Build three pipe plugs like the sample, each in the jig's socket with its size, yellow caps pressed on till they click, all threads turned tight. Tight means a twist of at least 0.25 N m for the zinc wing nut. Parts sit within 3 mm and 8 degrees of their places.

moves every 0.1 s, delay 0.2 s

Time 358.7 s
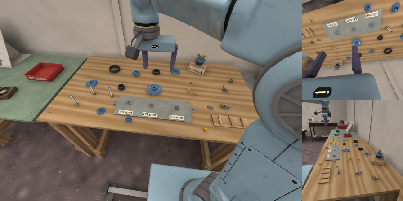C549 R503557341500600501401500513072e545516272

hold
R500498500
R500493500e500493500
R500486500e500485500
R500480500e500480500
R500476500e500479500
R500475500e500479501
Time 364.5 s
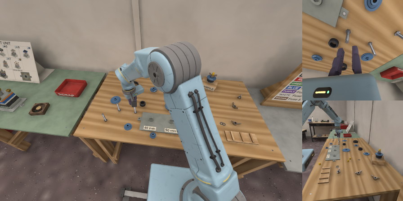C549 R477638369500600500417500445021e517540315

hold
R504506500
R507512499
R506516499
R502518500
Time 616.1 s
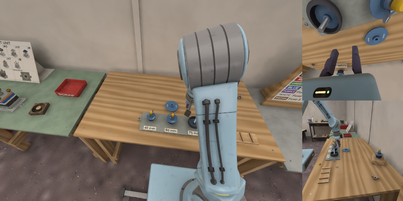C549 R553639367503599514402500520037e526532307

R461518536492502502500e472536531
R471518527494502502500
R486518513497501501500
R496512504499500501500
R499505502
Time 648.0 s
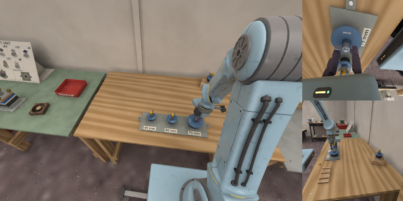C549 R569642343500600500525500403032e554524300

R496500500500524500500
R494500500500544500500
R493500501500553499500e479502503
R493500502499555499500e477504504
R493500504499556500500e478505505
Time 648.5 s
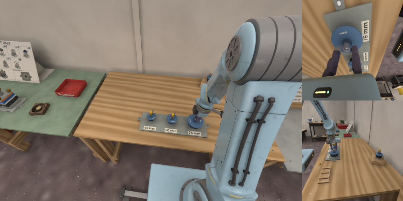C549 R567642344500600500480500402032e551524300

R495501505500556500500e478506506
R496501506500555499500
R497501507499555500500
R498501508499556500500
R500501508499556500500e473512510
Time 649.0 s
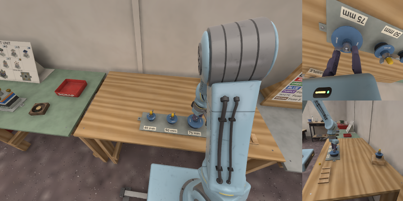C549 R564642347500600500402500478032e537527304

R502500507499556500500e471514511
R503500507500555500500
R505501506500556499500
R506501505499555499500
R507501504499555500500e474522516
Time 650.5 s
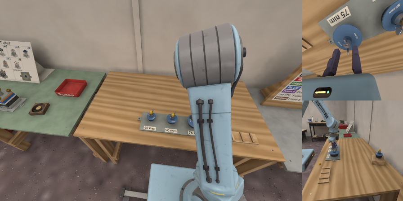C549 R564638348500600500403500525032e529529304

R502500493500445500500e520493493
R504500493500445500500e520494493
R505499494501446501500e520494494
R506500496501444501500e519495495
R507500497500445500500
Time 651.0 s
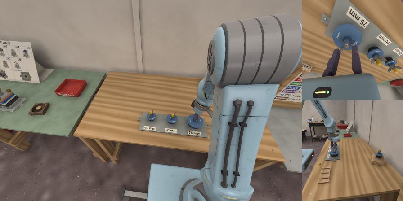C549 R565638345500600500430500428032e542524299

R508500498500445500500
R507501500501449500500
R504507500501468500500
R501513500500489500500
R500510500
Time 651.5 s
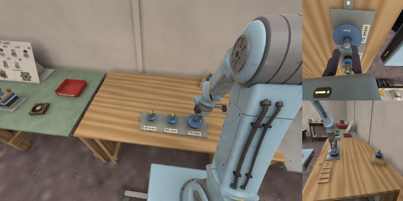C549 R569640344500600500524500403032e552523298

hold
hold
hold
R497500500500523500500
R494500500500546500500
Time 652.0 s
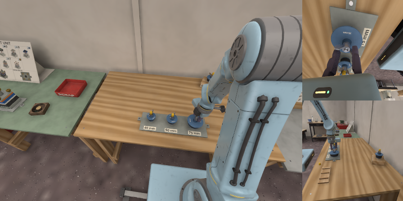C549 R569642343500600500525500403032e553524300

R492500501500555500500e479503503
R493500502499556500500e476504505
R493501504499556500500e477505506
R494501506500556500500e478506506
R496501507500556499500e476508507
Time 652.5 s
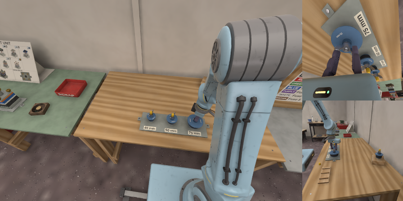C549 R565642344500600500434500425032e543525302

R497501507499555499500e475509508
R499501507499555500500e475511509
R500500507500555500500e474512510
R502500508500556500500e473514512
R503501507499555500500e473517513
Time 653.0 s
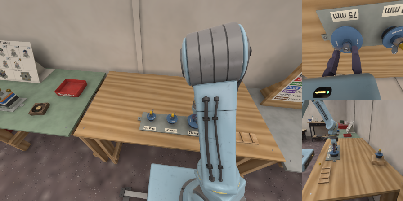C549 R564642348500600500401500510032e532529305

R505501506499556500500e473520514
R506501505499556500500e473521514
R507501504500555500500e475522515
R507500502500547499500
R502497500500509500500
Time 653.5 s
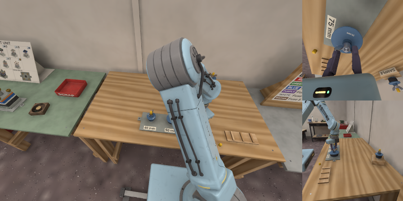C549 R566642351500600500460500592032e517538312

R496493499500467500500
R494491497500447500500
R493491496500443500500e526475479
R494494494500443501500e526479482
R496498493500443501500e527482485
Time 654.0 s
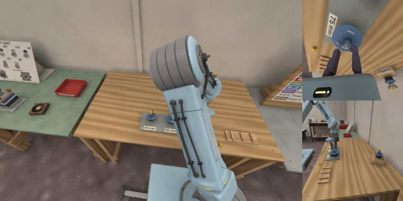C549 R566639351500600500437500578032e519536310

R498500493501444500500e527485487
R499500492501445500500e526487488
R500499492501445500500e525489490
R502499493500444500500e524491491
R504500493500444500500e523493493
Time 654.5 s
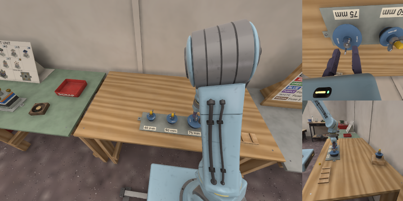C549 R564638346500600500404500474032e536526301

R505500494501445500500e521494494
R506500496501444501500e520495495
R507500497500445501500
R507500499500445500500
R507500499501449500500
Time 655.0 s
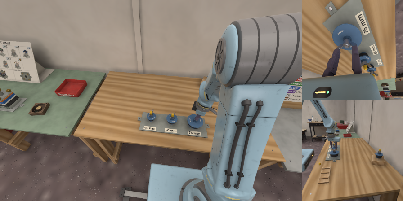C549 R567639344500600500466500406032e545523298

R504507500501469500500
R502513500500489500500
R500510500
R500504500
hold
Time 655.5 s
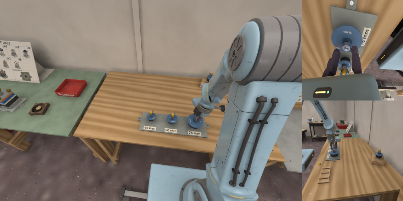C549 R569642343500600500526500403032e552523300

hold
R497499500500524500500
R494499500500547500500e482502502
R492500501500555500500
R493501502499556500500
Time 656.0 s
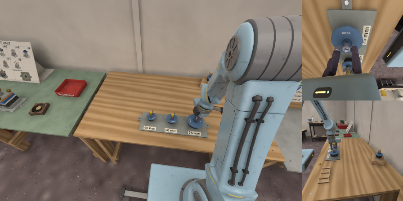C549 R568642344500600500491500400032e548524301

R494501504499556500500
R494501505499556499500e475507506
R496500506499555499500e473509507
R497500507500556500500e473510508
R499501507500555500500
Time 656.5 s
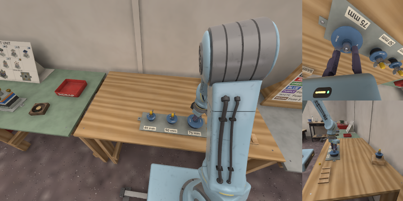C549 R564642345500600500414500450032e539526303

R500501508499556500500
R502501508499556500500
R503501507499555499500e470519513
R505501506499556499500e469522514
R506501505500556500500e472523515
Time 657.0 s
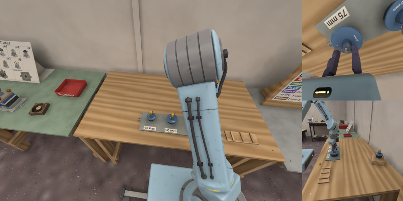C549 R565642350500600500419500558032e522535310

R507501504500556500500e474524515
R507500502500549500500e479522514
R501497500500508500500
R496493498500466500500
R494490497500447500500
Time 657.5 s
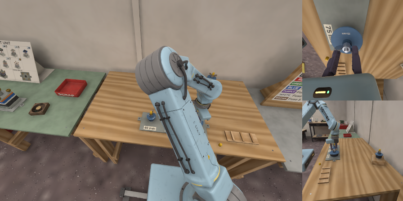C549 R568642351500600500487500599032e511545315

R494491496500444500500e527474479
R495495495501444500500e527478482
R496498493501445500500e527481485
R497499492500444500500e528484487
R499500492500444500500e527487489
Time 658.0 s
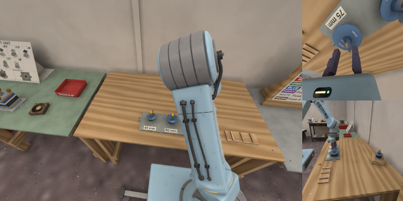C549 R565639349500600500411500545032e523533307

R501500493500445500500e526489490
R502499493500446500500e525490491
R503499493500445501500e523492492
R505500494501445501500e522494493
R506500496501445500500
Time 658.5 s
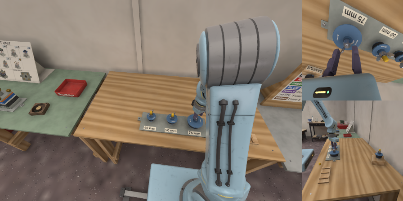C549 R565639345500600500423500436032e540524300

R507500497501445500500
R507500499500444500500
R507501500500448500500
R504507500500467501500
R502513500
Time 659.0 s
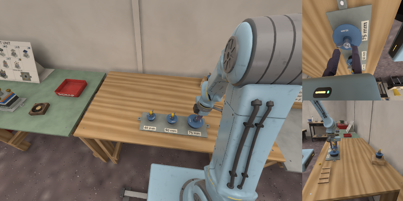C549 R568639344501600500507500400032e548523298

R501510500500499500500
hold
hold
hold
R496500500500524500500e488501502
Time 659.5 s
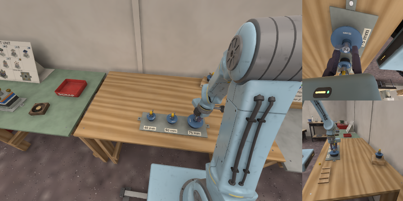C549 R569642344500600500525500403032e552524301

R493500500500547500500
R492501501500555500500
R494501502499556500500
R494500504499555499500e475506505
R494500505499555499500e472508506
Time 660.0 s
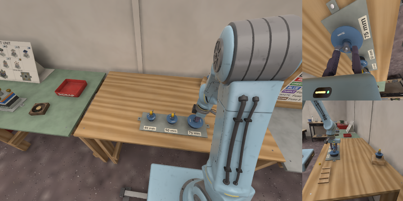C549 R566643344500600500460500408032e546525302

R495501506500555500500e474509508
R497501507500556500500
R499501508499557500500
R500501508499555500500e472515511
R502501507499555500500e470518512
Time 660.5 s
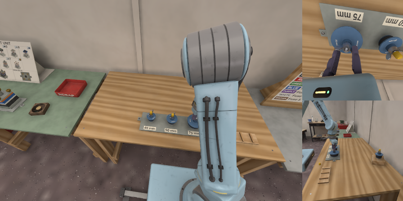C549 R564643347500600500400500500032e530530306

R503501507499556499500e470520513
R505501506499555499500e473521514
R506501505500555500500e473523515
R507501504500554500500e475525516
R507500503500548500500e480522514
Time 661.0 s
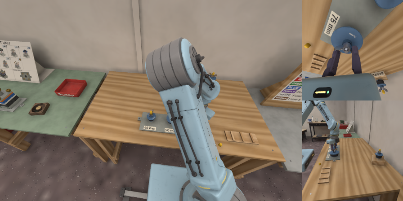C549 R566642350500600500442500581032e517538312

R502497500500508500500e497502500
R496493498500466500500
R493490496500447500500
R493491496500444500500
R495495495500443500500e528475482
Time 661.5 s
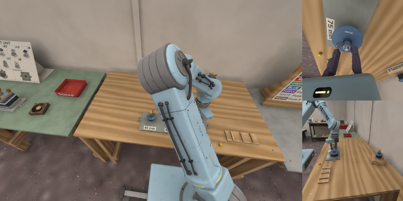C549 R566640351500600500455500589032e512542314

R496498493501444501500e527480485
R497500493500445501500
R499499492500446500500
R501499493501446500500
R502500493501445500500
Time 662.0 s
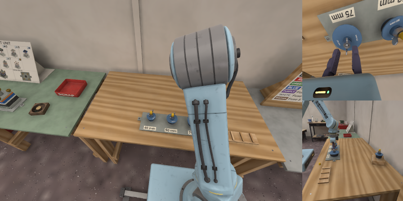C549 R564639347500600500400500493032e530528303

R504500494501445500500e522492493
R505499494500446500500e520494494
R506500495500444500500e521495495
R507500497500444501500e521496496
R507500498500445501500e519497497
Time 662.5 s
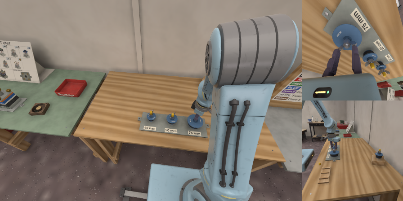C549 R566639344500600500456500410032e543524299

R507500500501448500500e517498498
R505507500501467500500e510501505
R502513500
R500510500
hold
